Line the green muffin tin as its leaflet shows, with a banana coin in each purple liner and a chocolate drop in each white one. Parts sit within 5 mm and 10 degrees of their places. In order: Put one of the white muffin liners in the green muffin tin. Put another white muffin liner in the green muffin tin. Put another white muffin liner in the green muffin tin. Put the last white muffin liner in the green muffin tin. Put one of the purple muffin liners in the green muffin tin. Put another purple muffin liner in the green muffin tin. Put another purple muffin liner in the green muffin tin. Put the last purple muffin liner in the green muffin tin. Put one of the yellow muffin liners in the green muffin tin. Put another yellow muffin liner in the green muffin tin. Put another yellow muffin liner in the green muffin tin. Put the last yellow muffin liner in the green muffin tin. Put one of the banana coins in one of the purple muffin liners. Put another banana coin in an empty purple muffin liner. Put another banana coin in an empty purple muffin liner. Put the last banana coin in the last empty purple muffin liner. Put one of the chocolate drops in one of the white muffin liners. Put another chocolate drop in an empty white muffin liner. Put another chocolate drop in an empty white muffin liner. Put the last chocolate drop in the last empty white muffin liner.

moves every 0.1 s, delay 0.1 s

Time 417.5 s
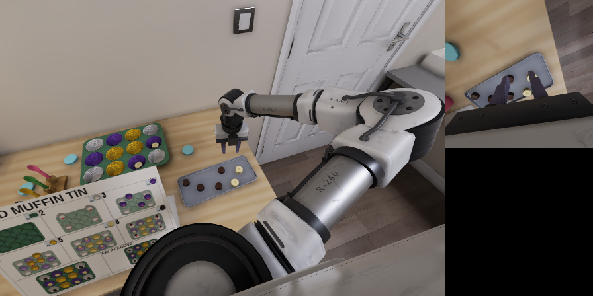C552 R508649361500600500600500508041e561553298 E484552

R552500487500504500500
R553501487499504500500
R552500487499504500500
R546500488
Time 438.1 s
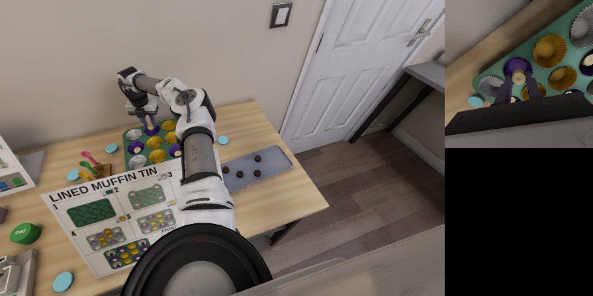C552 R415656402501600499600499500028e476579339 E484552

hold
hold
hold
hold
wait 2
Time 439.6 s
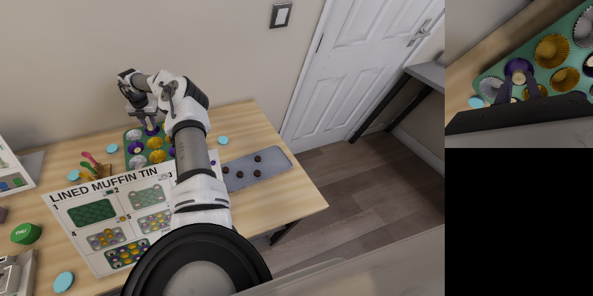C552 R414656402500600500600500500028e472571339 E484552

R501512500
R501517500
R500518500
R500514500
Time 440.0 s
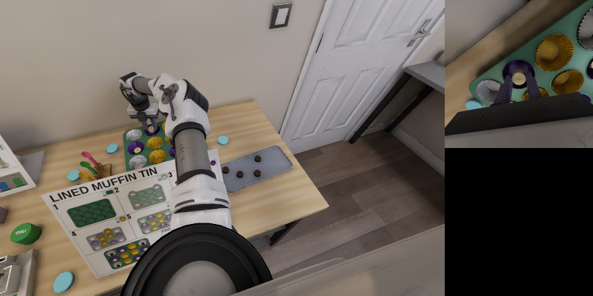C552 R415662402500600500600500500028e471575339 E484552

R500509500
R500505500500500501500
R500503500500500501503
hold
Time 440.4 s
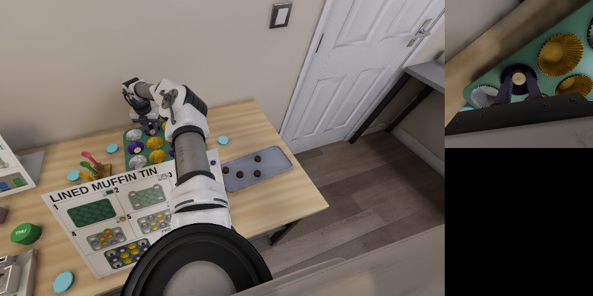C552 R415665402500600500600500500028e471577339 E484552

hold
hold
hold
R500500500500500500497
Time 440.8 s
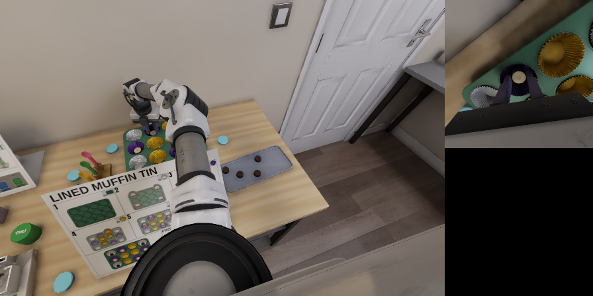C552 R415666402500600500600500500031e471577339 E484552

hold
hold
hold
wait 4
R500492500
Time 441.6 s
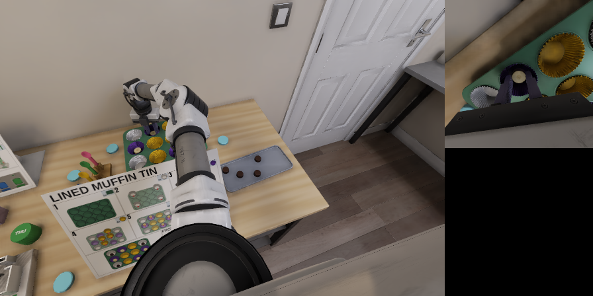C552 R415666402500600500600501500028e471577339 E484552

R500484500
R502477500
R506473498
R517470495
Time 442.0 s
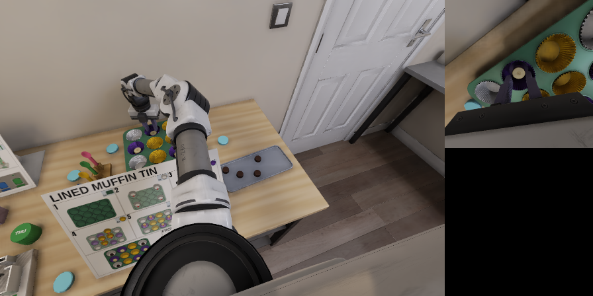C552 R415658402500600500600501500028e475571339 E484552

R528472491500500500512e532467500
R540480488e540467498
R548490486e549476496
R552496485e555486494
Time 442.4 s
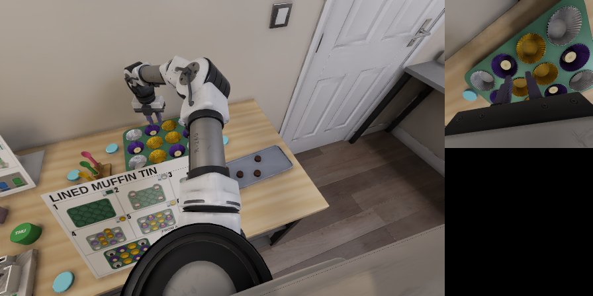C552 R426648399499600500600501500028e487559338 E484552

R552499484e551489492
R552501484499500499500e549493489
R552501484e549498487
R552501485
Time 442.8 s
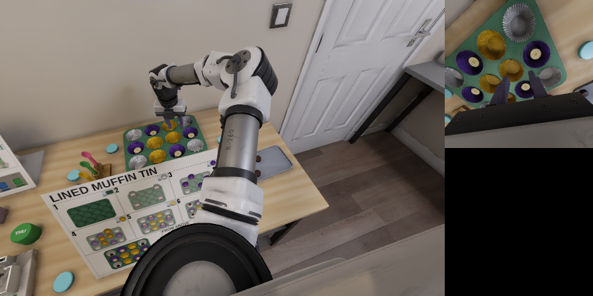C552 R449647392500600500600500500040e510554335 E484552

R552501485
R552501484e545500479
R552500484e546503476
R552501485e539498475
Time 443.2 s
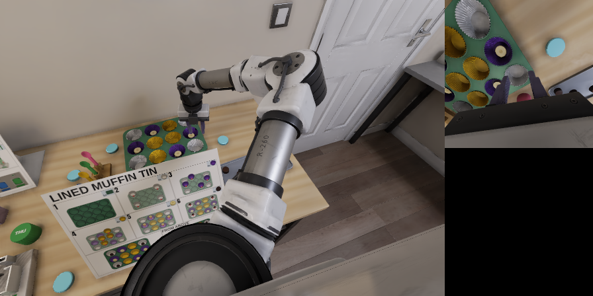C552 R475647384500600500600500500040e535553324 E484552

R552501485
R552501484e537500470
R552500484e538508469
R552501484
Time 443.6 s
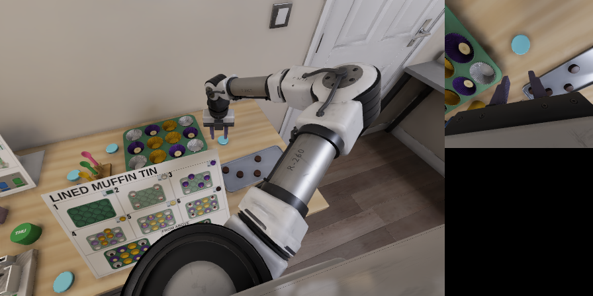C552 R497648377500600500600500500040e551553311 E484552

R552501485
R551503485
R550506485
R541516487
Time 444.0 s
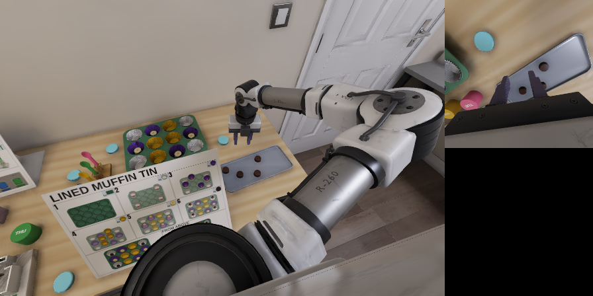C552 R520649370500600500600500500040e562553297 E484552

R531524491
R519525495
R510520497
R504513498
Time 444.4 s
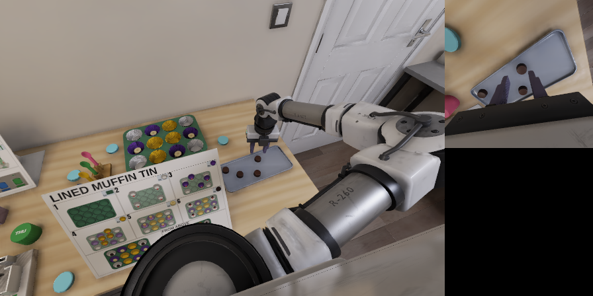C552 R532658366500600500600500500040e566559293 E484552

R502507500
R501503500
R500501500
hold
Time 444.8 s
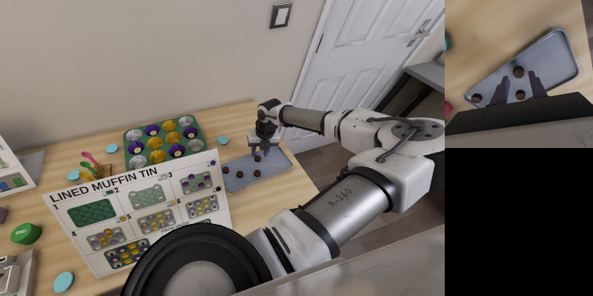C552 R533661366500600500600500500040e566560294 E484552

hold
hold
R499507500
R499514499
R499516499
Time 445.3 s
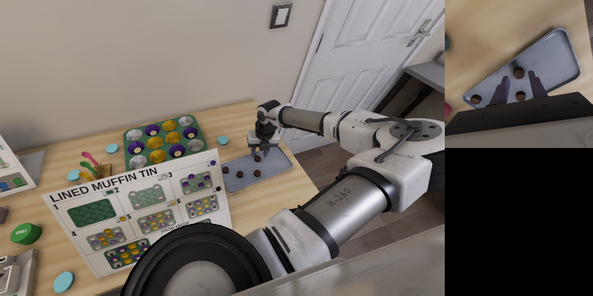C552 R532664366500600500600500500040e566562294 E484552

R500512500
R500508500
R501505500
hold
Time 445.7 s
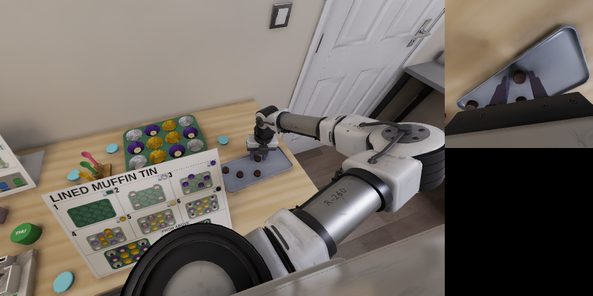C552 R532668366500600500600500500040e566564295 E484552

hold
R500500500500500500485
hold
hold
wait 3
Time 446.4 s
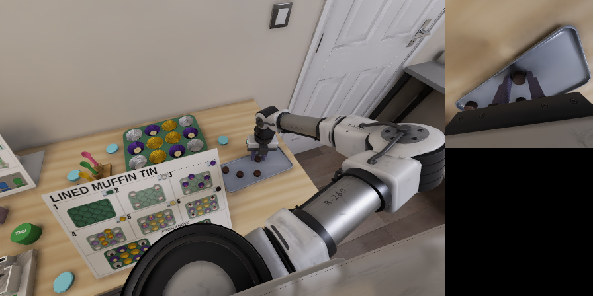C552 R532668366500600500600500500028e566564295 E484552

hold
hold
R500492500
R499484500
R496474502
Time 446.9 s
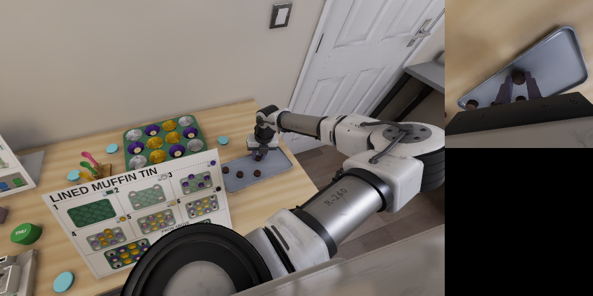C552 R532666366500600500600500500027e566563295 E484552

R492467505
R483462510
R474463516
R464476523500499500500
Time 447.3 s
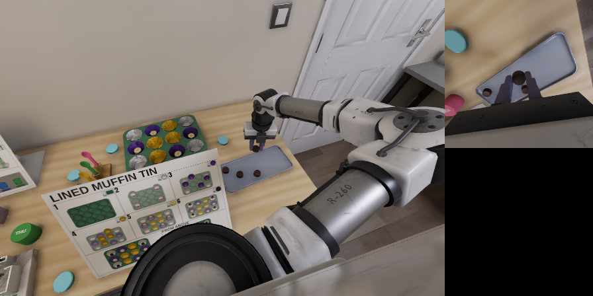C552 R525649370500600500600500500027e562554297 E484552

R456491528
R453500529500499500500
R453501529500498500500
R453501529
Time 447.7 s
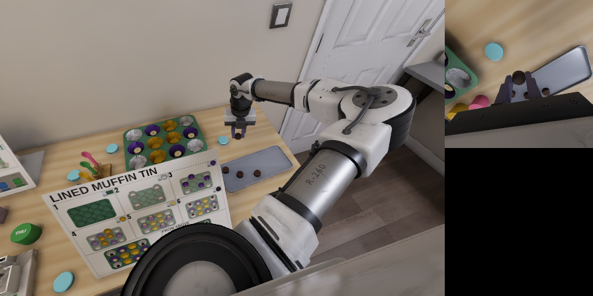C552 R506647383500600500600500503027e551557312 E484552

R453501529501499500500
R453501530501498500500
R453501529
R453502529500498501500
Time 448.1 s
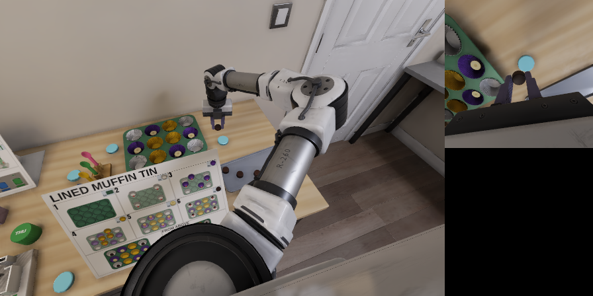C552 R485648396500600500600500505027e535562326 E484552

R453502529
R453505529501499500500
R454509528501499500500
R459513525501499500500
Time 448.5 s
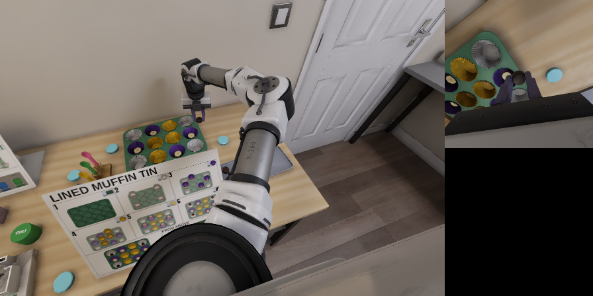C552 R467649407500600499600500507027e520567334 E484552

R466515522
R475514517
R483512511
R490508507
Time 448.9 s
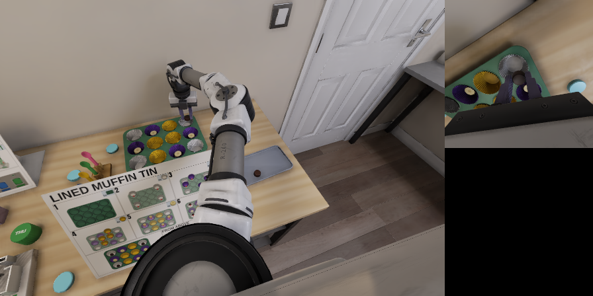C552 R453656416500600500600500507027e498577340 E484552

R495504504
hold
hold
R500500500
hold
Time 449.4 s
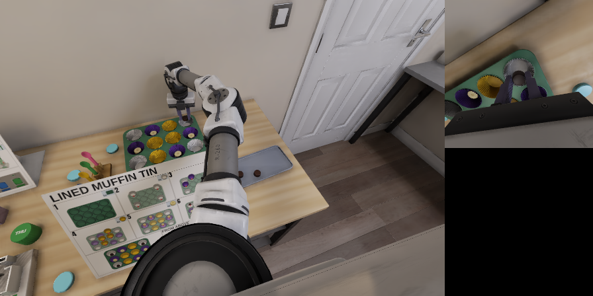C552 R452657417500600500600500507027e496578340 E484552

hold
R500506500
R500512500
R500517500
R500517500
